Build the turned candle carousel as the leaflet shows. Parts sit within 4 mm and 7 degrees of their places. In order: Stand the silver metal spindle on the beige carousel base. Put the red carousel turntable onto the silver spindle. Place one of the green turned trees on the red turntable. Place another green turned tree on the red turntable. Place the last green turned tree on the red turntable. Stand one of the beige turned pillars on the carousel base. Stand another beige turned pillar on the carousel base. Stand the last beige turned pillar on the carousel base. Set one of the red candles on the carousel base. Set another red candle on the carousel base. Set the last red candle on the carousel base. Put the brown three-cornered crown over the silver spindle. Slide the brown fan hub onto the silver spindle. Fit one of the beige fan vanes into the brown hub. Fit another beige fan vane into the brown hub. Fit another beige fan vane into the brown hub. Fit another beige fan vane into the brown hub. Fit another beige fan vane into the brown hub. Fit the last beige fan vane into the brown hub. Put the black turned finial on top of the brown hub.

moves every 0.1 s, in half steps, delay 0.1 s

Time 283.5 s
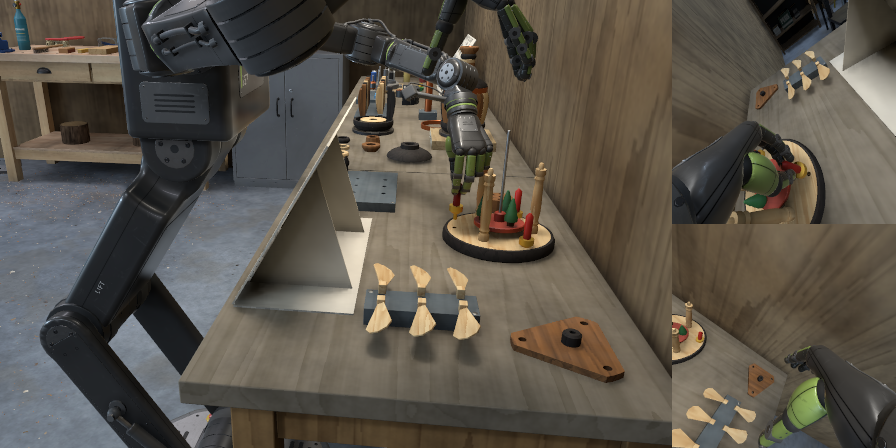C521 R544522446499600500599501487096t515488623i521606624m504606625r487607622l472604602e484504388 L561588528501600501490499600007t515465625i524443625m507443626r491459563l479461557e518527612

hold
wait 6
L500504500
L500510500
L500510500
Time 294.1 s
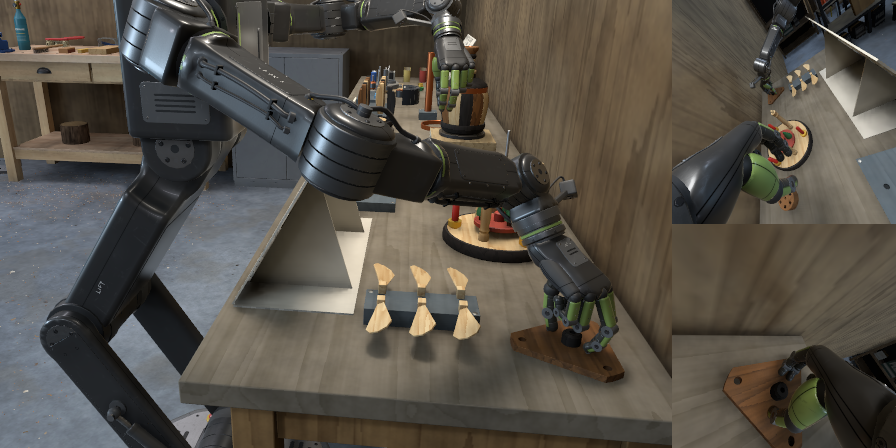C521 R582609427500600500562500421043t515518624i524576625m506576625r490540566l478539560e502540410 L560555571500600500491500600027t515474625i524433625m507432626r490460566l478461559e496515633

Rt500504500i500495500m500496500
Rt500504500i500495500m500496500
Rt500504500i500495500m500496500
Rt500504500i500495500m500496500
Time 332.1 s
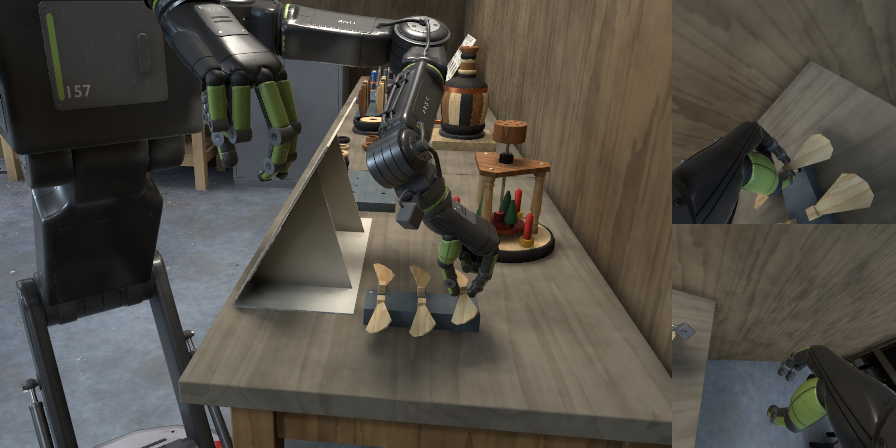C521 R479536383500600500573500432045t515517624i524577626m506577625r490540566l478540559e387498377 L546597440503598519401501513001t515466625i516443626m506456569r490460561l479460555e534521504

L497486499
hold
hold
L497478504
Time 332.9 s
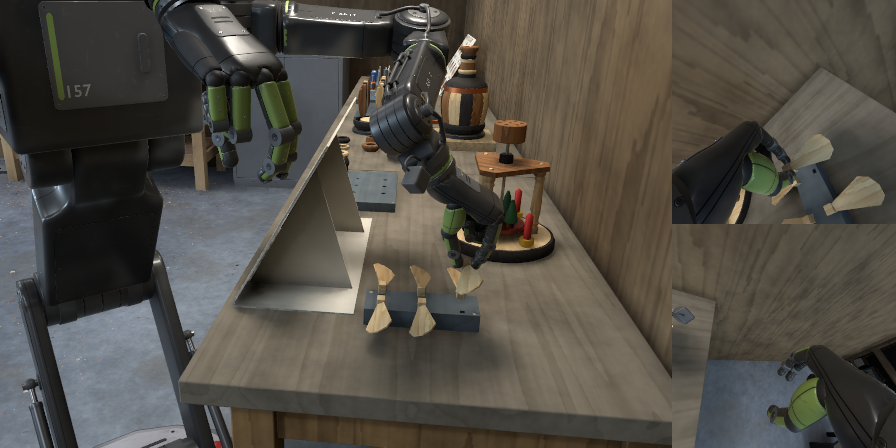C521 R479536383500600500573500432045t515517624i524577626m506577625r490540566l478540559e388498377 L547585441502598518401500510001t515466625i516443626m506456567r491459560l479459554e535517508

L523412551501486502500
L529420562500486500500e498470558
L533428569500486500500
L534436575500484500500t501492497i501506498r499499499
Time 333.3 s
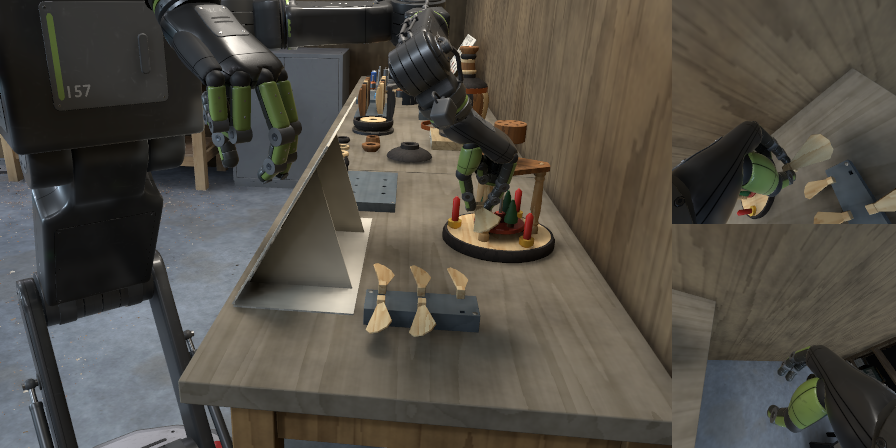C521 R479536383500600500573500432045t515517624i524577626m506577625r490540566l478540559e387498377 L553568453500598518400500500001t515466625i516443626m506456567r491459560l479459554e535510519

L538442577500482500500
L539448579501482502500
L541454583501484502500
L543456586500484500500
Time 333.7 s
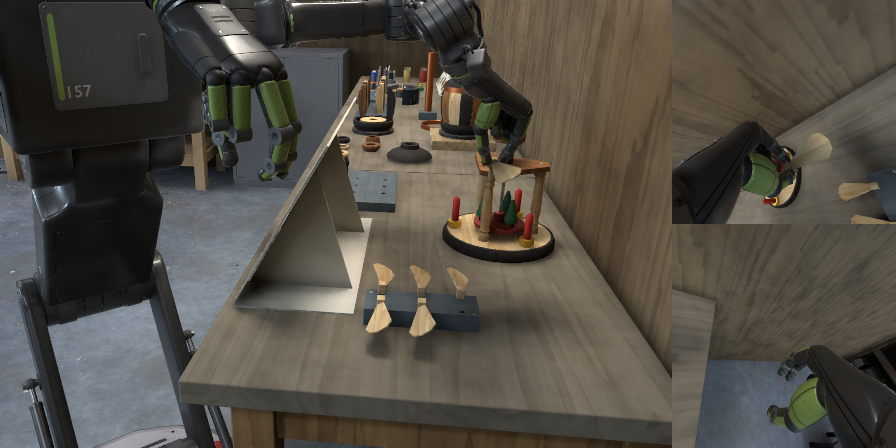C521 R479536383500600500573500432045t515517624i524577626m506577625r490540566l478540559e387498377 L562556470497598518401499487001t515465624i516443626m506456567r490458559l478459554e532509534

L543460586500484500500
L541464587500482500500
L541468587500484500500
L544470588500486500500
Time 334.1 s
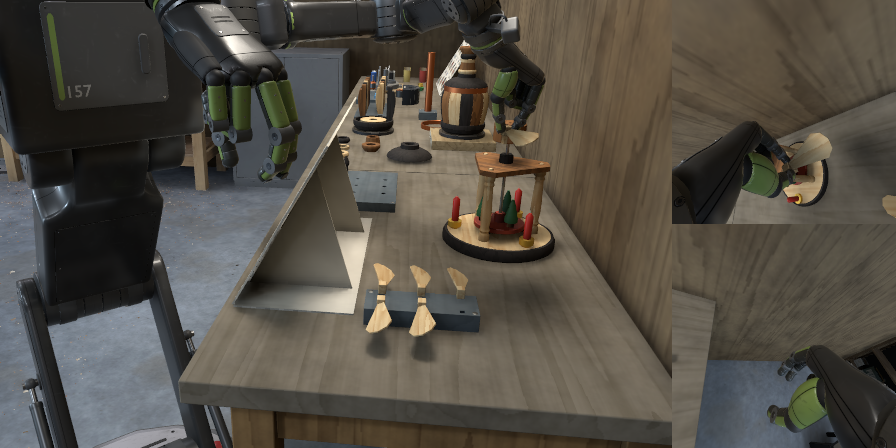C521 R479536383500600500573500432045t515517624i524577626m506577625r490540566l478540559e387498377 L572548489494598516403498475001t515465624i516443626m506456567r490458559l478459554e527510547

L544472588500484500500
L543474591500486500500
L542478589501488497500
L538482577501490497500
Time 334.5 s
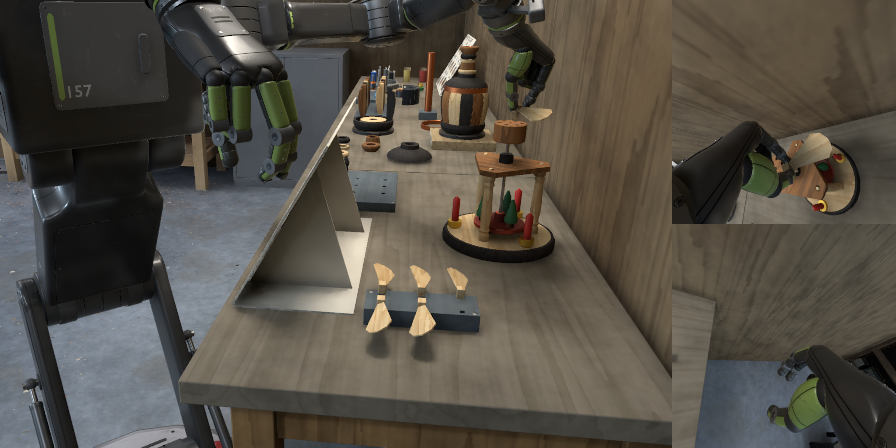C521 R479536383500600500573500432045t515517624i524577626m506577625r490540566l478540559e387498377 L582543509492598515407497465001t515465624i516443626m506456567r490458559l478459554e523512555

L529490562500492500500
L514508533
L503522510
L498518501
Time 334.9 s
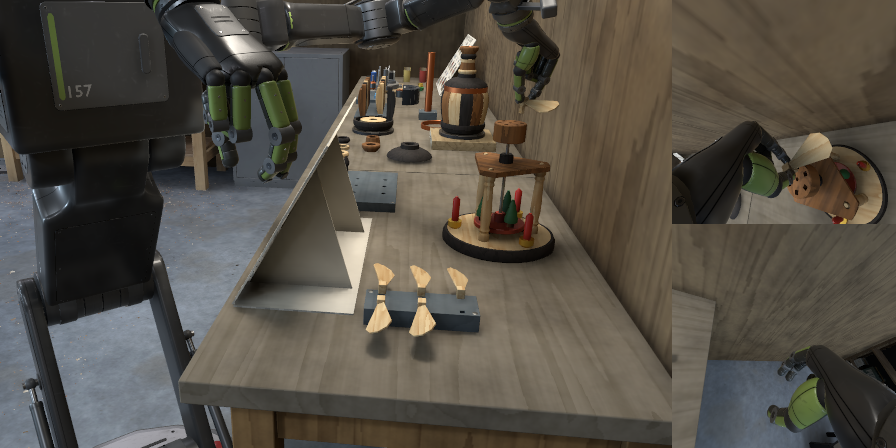C521 R479536383500600500573500432045t515517624i524577626m506577625r490540566l478540559e387498377 L587543520491598515408497460001t515465624i516443626m506456567r490458559l478459554e520513559

L496504500
hold
hold
hold
hold
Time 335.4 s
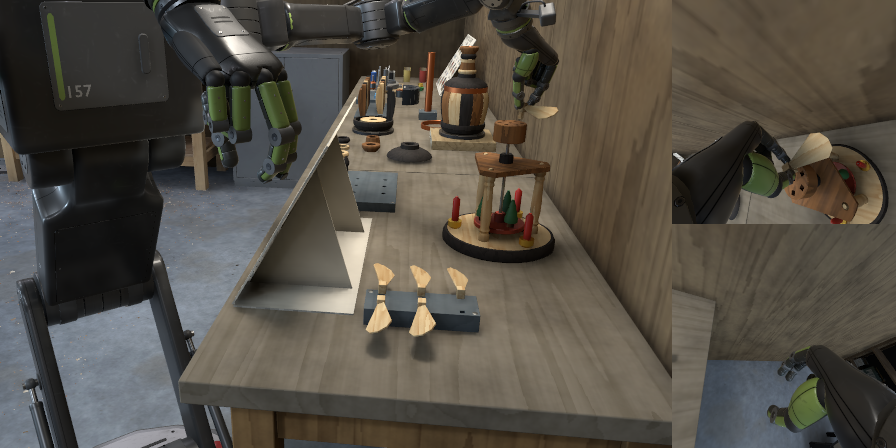C521 R479536383500600500573500432045t515517624i524577626m506577625r490540566l478540559e387498377 L587545520491598515408498460001t515465624i516443626m506456567r490458559l478459554e520514560

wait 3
L492498498500502496500
L488500495501504493500
L488500495501504493500
L489500497499504494500e492510507
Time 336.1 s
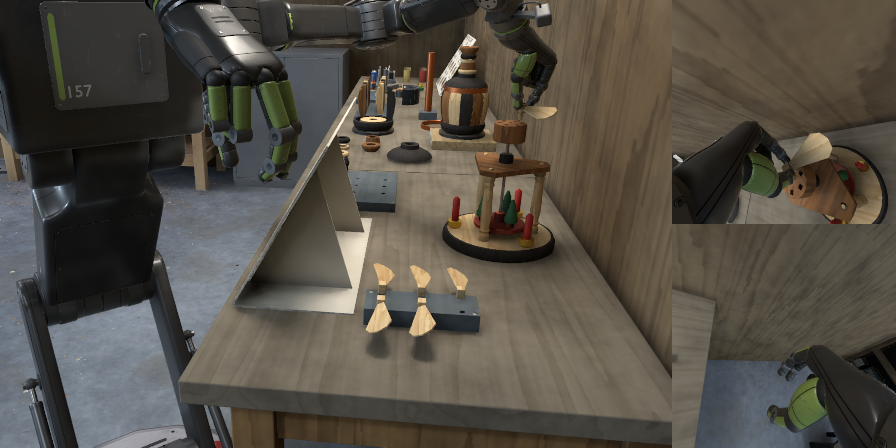C521 R479536383500600500573500432045t515517624i524577626m506577625r490540566l478540559e387498377 L586545519494599515408500462001t515465624i516443626m506456567r490458559l478459554e519514561

L492504498e495508503
L496508500e497506499
L498508501
L496506502
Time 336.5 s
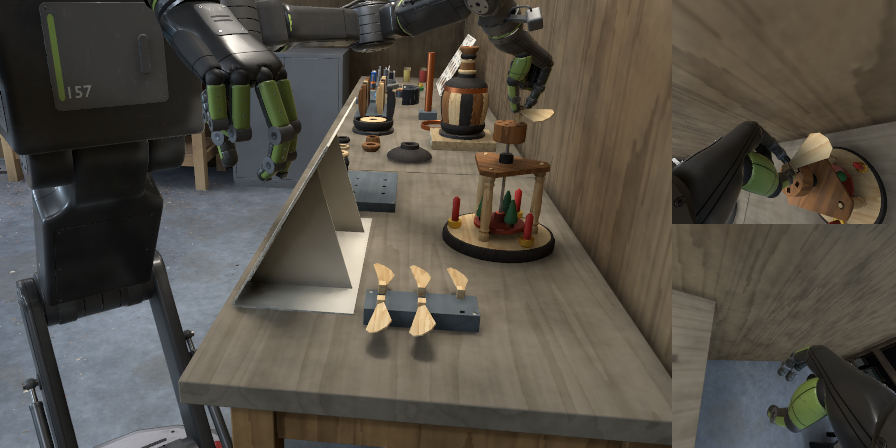C521 R479536383500600500573500432045t515517624i524577626m506577625r490540566l478540559e387498377 L585546518497599515407503463001t515465624i516443626m506456567r490458559l478459554e518515562

L496506502
L496504502
L496502502
L497498499501500497500
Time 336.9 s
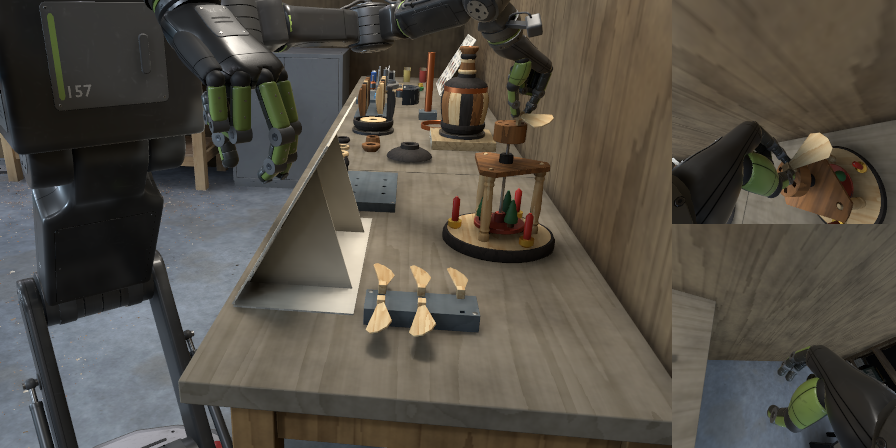C521 R479536383500600500573500432045t515517624i524577626m506577625r490540566l478540559e387498377 L585548518497599515407502463001t515465624i516443626m506456567r490458559l478459554e517516563

hold
L497496499500500500500
hold
hold
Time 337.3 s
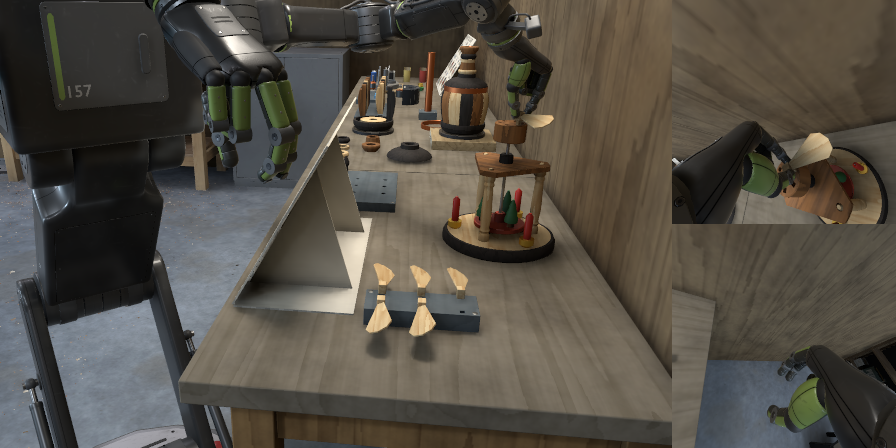C521 R479536383500600500573500432045t515517624i524577626m506577625r490540566l478540559e387498377 L586549518497599515407503463001t515465624i516443626m506456567r490458559l478459554e517516563

L496502502
L496506502
L496508502
L496506500
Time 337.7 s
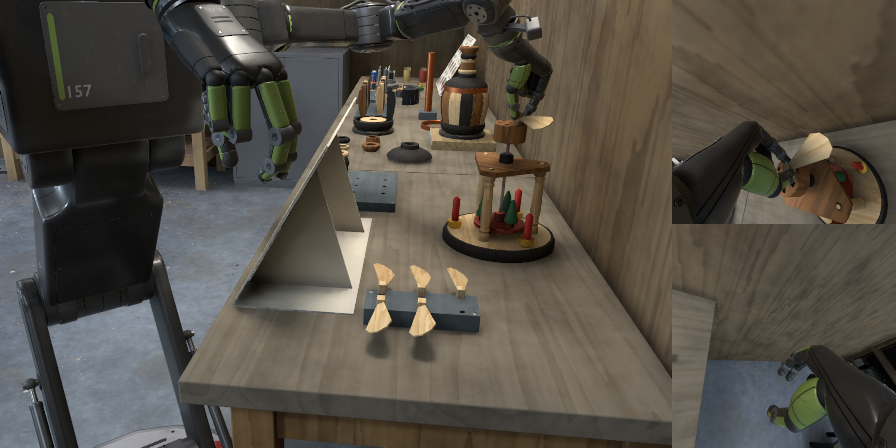C521 R479536383500600500573500432045t515517624i524577626m506577625r490540566l478540559e387498377 L586550518497599515407503463001t515465624i516443626m506456567r490458559l478459554e517516563

L496502500
hold
L498498501
hold
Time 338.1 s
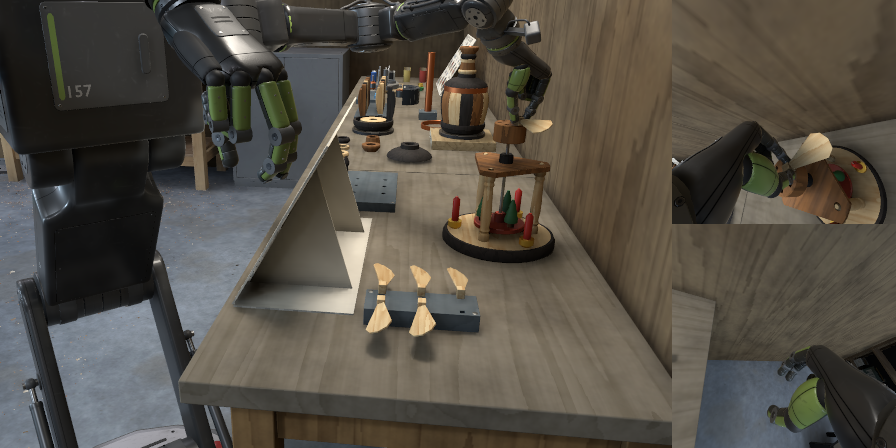C521 R479536383500600500573500432045t515517624i524577626m506577625r490540566l478540559e387498377 L585551518497599515407503463001t515465624i516443626m506456567r490458559l478459554e517516563

hold
L496496500t501495499i501506498
Lt500498500i500502500
L496498500t500501500i500499500
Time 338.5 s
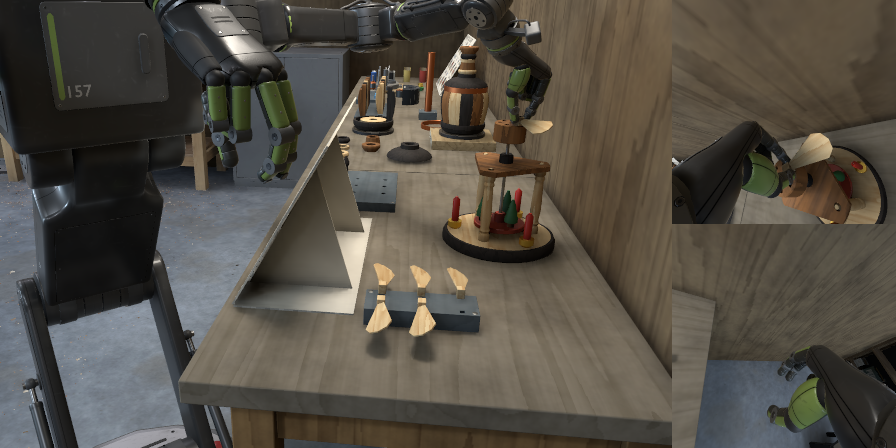C521 R479536383500600500573500432045t515517624i524577626m506577625r490540566l478540559e387498377 L585551518497599515407503463001t515465624i516443626m506456567r490458559l478459554e517516563

L496496500t500503500i500497500
L496492497i500497499
L499486494
L503476496t500499500i499497500m500500502r500500502l500500501
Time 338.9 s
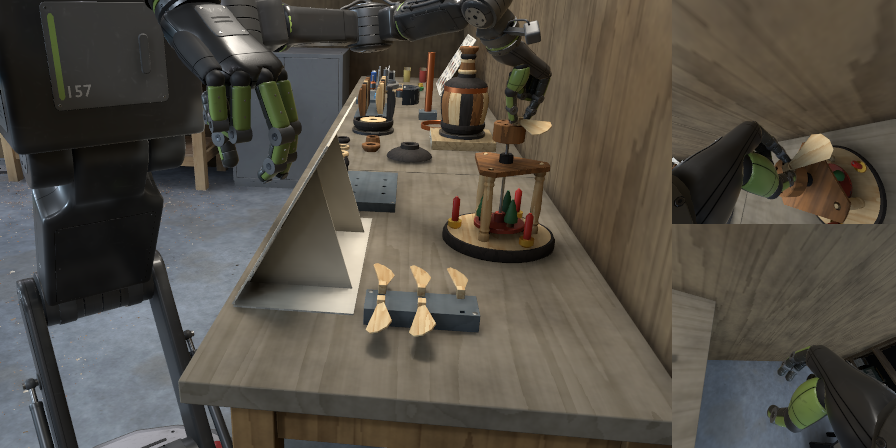C521 R479536383500600500573500432045t515517624i524577626m506577625r490540566l478540559e387498377 L585550518497599515407503463004t515468624i516440626m506456567r490458559l478459554e517516563

L506468499t500499500m500499503r500502503l501502503
L511462503i499499500m500499504r500502504l500501504
L510462506m500499503r500502503l500501504
L505476504i500501500r500500502l500500502
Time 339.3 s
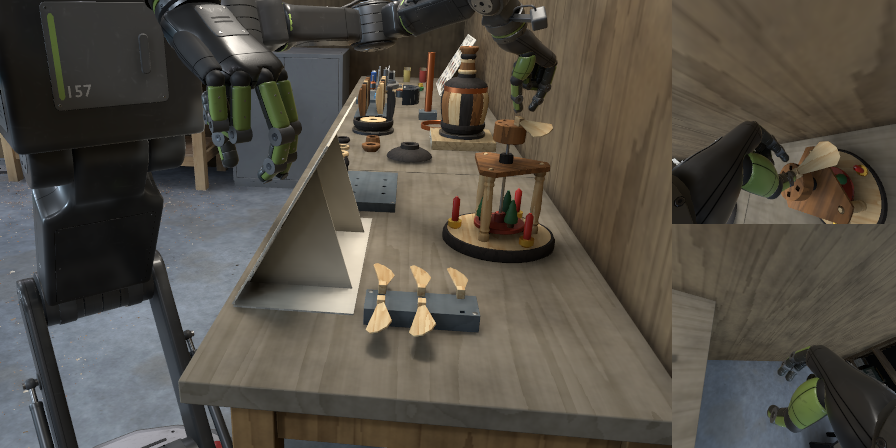C521 R479536383500600500573500432045t515517624i524577626m506577625r490540566l478540559e387498377 L587545518497599515407503463006t515468624i515437626m506456569r490460562l479461556e519515561

Lm500500502r500500502l501500502
Lr500500502
Lm500500502r500500502
L495496498500502500500t500505500i500495500
L487490489500508500500t500506500m500501501
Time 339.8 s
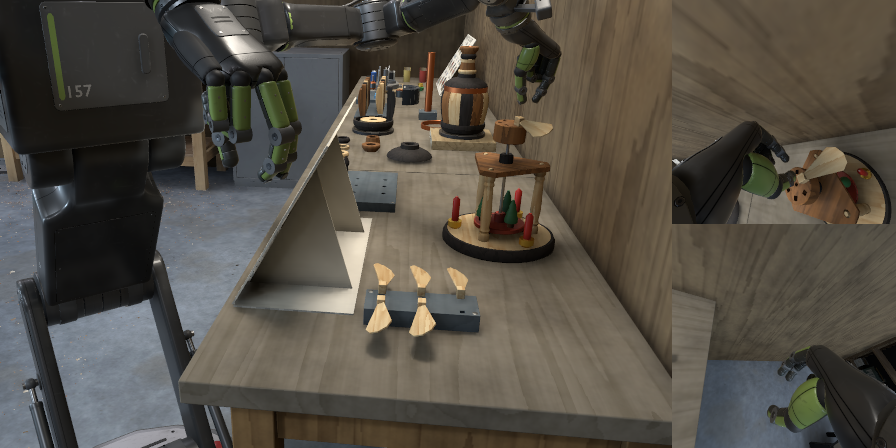C521 R479536383500600500573500432045t515517624i524577626m506577625r490540566l478540559e387498377 L588542518497599515407503463006t515468624i515438626m507456572r490460565l479461560e519514560

L477484478499516498500m500501501
L463486466499526498500
L455492456498534501500
L454498454498538501500
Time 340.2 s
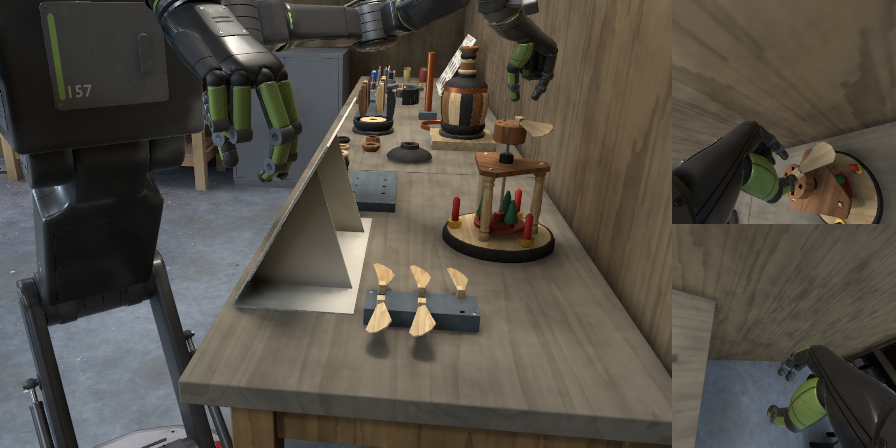C521 R479536383500600500573500432045t515517624i524577626m506577625r490540566l478540559e387498377 L584540513500599515403504475013t515473624i515434626m507456574r490460566l479461560e518515561

L456500458497538499500
L458502461498536501500
L460502460498536501500
L463502461498536501500
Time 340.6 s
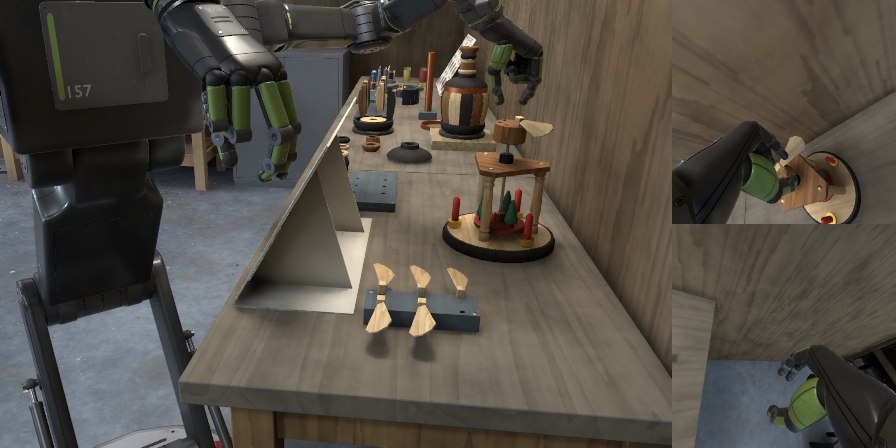C521 R479536383500600500573500432045t515517624i524577626m506577625r490540566l478540559e387498377 L575541504503599514400503503013t515473624i515433626m507456574r490460566l479461560e516516564

L462502464498538501500e492510507
L464504467496538502500e492512507
L466504466496536502500
L467506468498536501500
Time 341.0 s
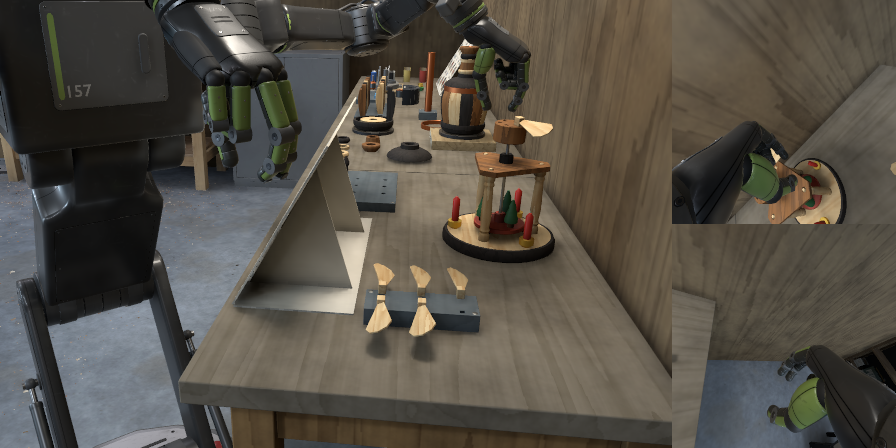C521 R479536383500600500573500432045t515517624i524577626m506577625r490540566l478540559e387498377 L568542495506599512405503530013t515473624i515433626m507456574r490460566l479461560e515517566

L467506468498538501500
L467504468498538501500
L468504470498536501500
L468506470498536501500
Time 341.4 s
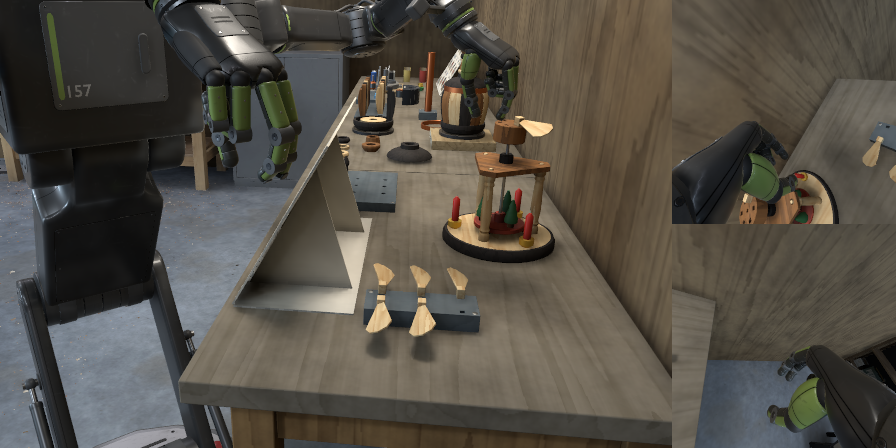C521 R479536383500600500573500432045t515517624i524577626m506577625r490540566l478540559e387498377 L561544488508599509417502556013t515473624i515433626m507456574r490460566l479461560e513518567

L468508470498536501500
L470508471498536501500
L471508472499538503500
L471506472499538503500
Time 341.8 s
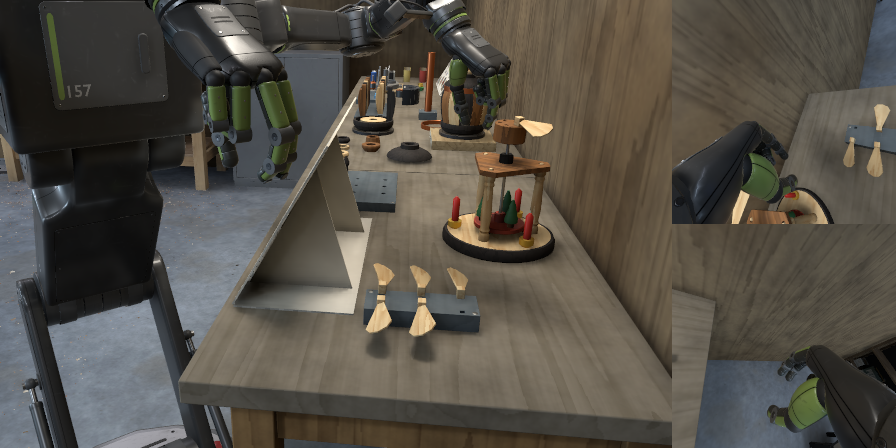C521 R479536383500600500573500432045t515517624i524577626m506577625r490540566l478540559e387498377 L555546481510599506435502576013t515473624i515433626m507456574r490460566l479461560e513518568

L470506471498536501500e504506495
L470508471498536501500
L471508472499538503500
L469512473499538503500
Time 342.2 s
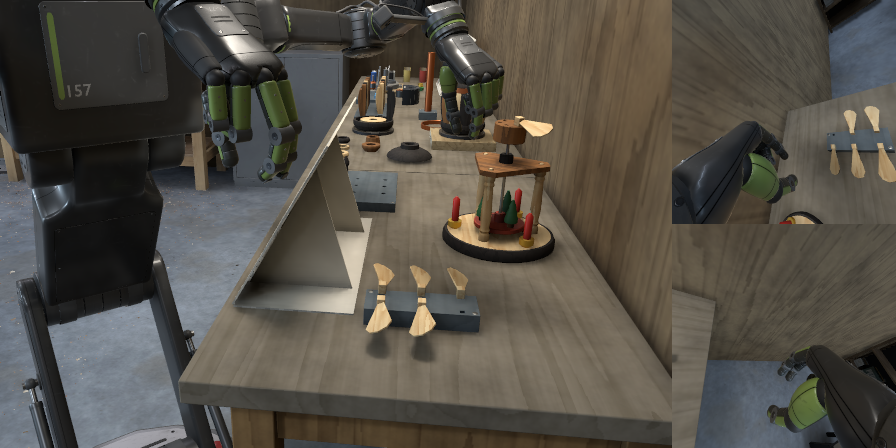C521 R479536383500600500573500432045t515517624i524577626m506577625r490540566l478540559e387498377 L549548475510599503459502591013t515473624i515433626m507456574r490460566l479461560e514518566

L471510472498536501500
L471510472498536501500
L472510474499536503500
L471512472501538502500
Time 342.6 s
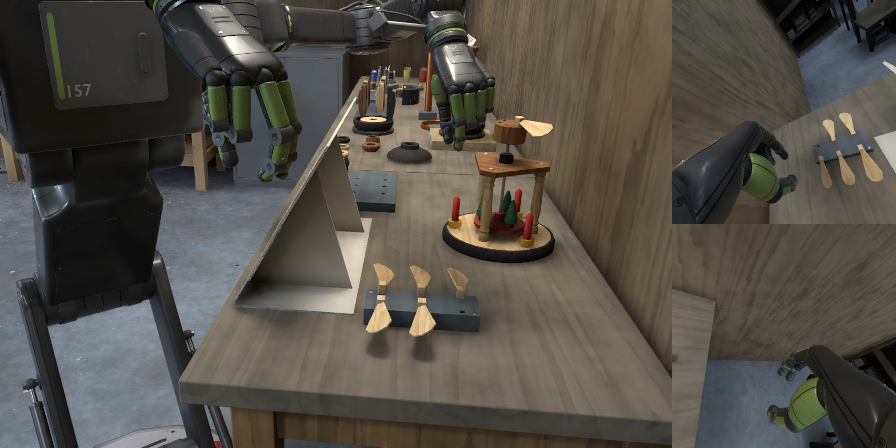C521 R479536383500600500573500432045t515517624i524577626m506577625r490540566l478540559e387498377 L544551468509600500486502599013t515473624i515433626m507456574r490460566l479461560e517517564

L471512472501538502500
L471512472501536502500
L474512473499536503500
L472514474499536503500
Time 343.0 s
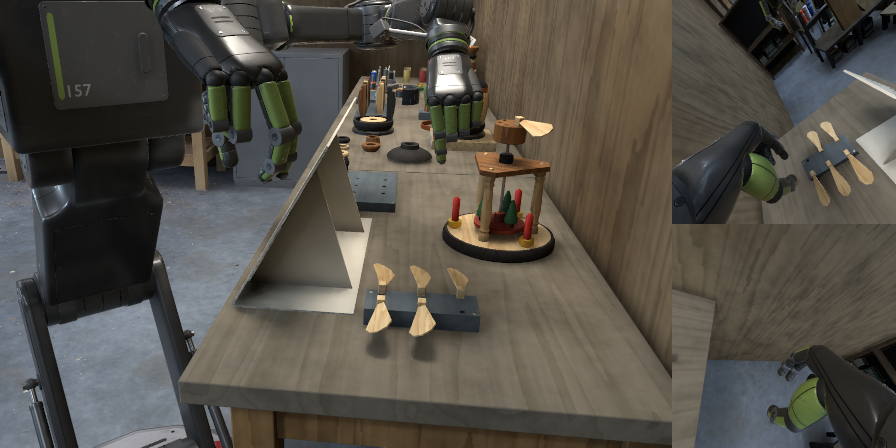C521 R479536383500600500573500432045t515517624i524577626m506577625r490540566l478540559e387498377 L538554462507600499514501599013t515473624i515433626m507456574r490460566l479461560e521514558

L471514472500536500500
L471516472500538500500
L474516473501538502500
L472516474501536502500
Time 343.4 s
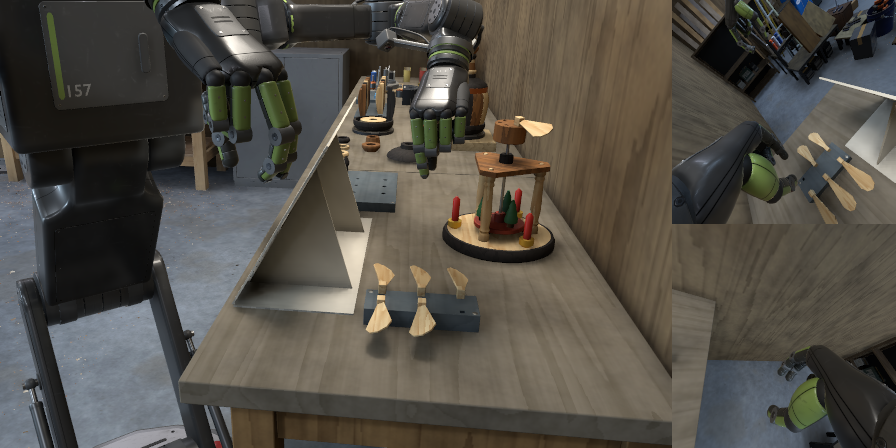C521 R479536383500600500573500432045t515517624i524577626m506577625r490540566l478540559e387498377 L533558456505600497541501591013t515473624i515433626m507456574r490460566l479461560e525512551

L471518472501536502500
L474520473501536502500
L474522473500538500500
L472524474500538500500e516490446
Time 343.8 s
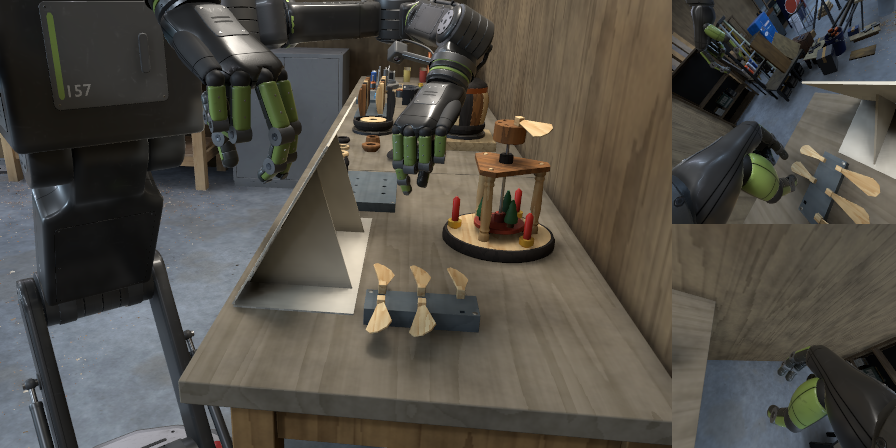C521 R479536383500600500573500432045t515517624i524577626m506577625r490540566l478540559e387498377 L527562450503600497565501576013t515473624i515433626m507456574r490460566l479461560e530510541

L472524474502536499500
L474524473502536499500
L472528474503536501500
L472532474501536502500
